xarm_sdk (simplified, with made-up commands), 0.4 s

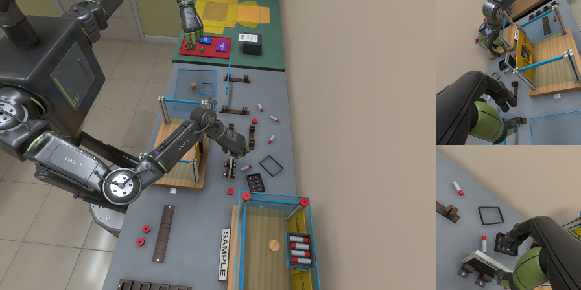R 610 -53 148, 0 0 -100, 100 1 0, 37, tips 15 21 124, 24 73 126, 6 73 125, -10 40 66, -21 39 60. L 394 335 312, 4 -8 -100, -42 90 -9, 16, tips 15 -31 124, 24 -63 125, 6 -62 125, -10 -40 66, -22 -39 60. Base. Camera 581 -520 892, -3 55 -83, 99 10 3
right.set_servo_cartesian([609.6, -53.3, 147.7, 180.0, 0.0, 90.3])
right.set_gripper_position(324)
right.move_thumb(14.9, 21.2, 124.1)
right.move_index(24.0, 72.6, 125.6)
right.move_middle(6.4, 73.1, 125.4)
right.move_ring(-9.8, 40.2, 66.2)
right.move_little(-21.2, 38.9, 59.5)
left.set_servo_cartesian([393.7, 334.6, 312.0, -175.0, 0.0, -155.0])
left.set_gripper_position(142)
left.move_thumb(14.8, -31.4, 124.1)
left.move_index(23.7, -62.5, 125.1)
left.move_middle(6.1, -62.2, 124.7)
left.move_ring(-9.8, -39.9, 65.9)
left.move_little(-21.5, -38.8, 59.8)
base.move(0.0, 0.0, 0.0)

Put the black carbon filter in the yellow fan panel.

right.set_servo_cartesian([610.0, -53.8, 137.6, 180.0, 0.0, 90.3])
right.set_gripper_position(233)
right.move_thumb(14.9, 26.2, 124.1)
right.move_index(24.0, 66.6, 125.6)
right.move_middle(6.4, 68.1, 125.4)
right.move_ring(-9.8, 40.2, 65.6)
right.move_little(-20.9, 38.8, 59.6)
left.set_servo_cartesian([393.7, 334.5, 312.1, -174.9, 0.0, -155.0])
left.move_thumb(14.9, -30.6, 124.1)
left.move_index(24.4, -63.2, 125.2)
left.move_middle(6.1, -62.1, 124.8)
left.move_ring(-9.9, -39.9, 65.8)
left.move_little(-21.3, -38.7, 59.8)
